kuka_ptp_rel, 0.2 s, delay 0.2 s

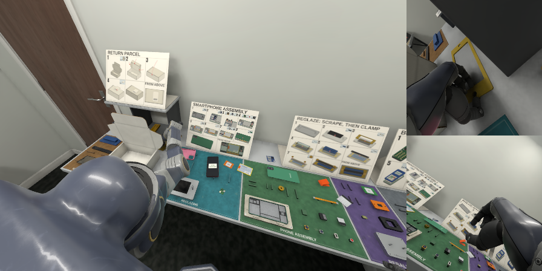R joints -4 7 62 99 87 -97 -77, 430 -283 174, 64 51 -57, 45 35 82, 9, tips 15 30 125, 16 63 125, 6 44 74, -10 40 66, -21 39 60. L joints 37 55 26 29 -56 -65 65, 440 688 -6, -5 -1 -100, 26 -97 -1, 13, tips 17 -26 107, 17 -65 108, 7 -43 67, -10 -40 60, -21 -40 54. Torso joints 645. Base. Head 40 40. Camera 98 55 663, 58 49 -64, 64 -77 0

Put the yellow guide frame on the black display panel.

R: PTP_REL {A1 0.06, A2 0.00, A3 0.03, A4 -0.02, A5 0.04, A6 -0.08, A7 -0.01}
R: GRIP(8.3)
L: PTP_REL {A1 -0.12, A2 0.11, A3 0.05, A4 0.52, A5 0.13, A6 -0.41, A7 -0.43}
L: GRIP(0.0)
L: SET_middle({middle_x 0.0, middle_y 0.0, middle_z -1.5})
L: SET_little({little_x -0.5, little_y -1.2, little_z -1.1})
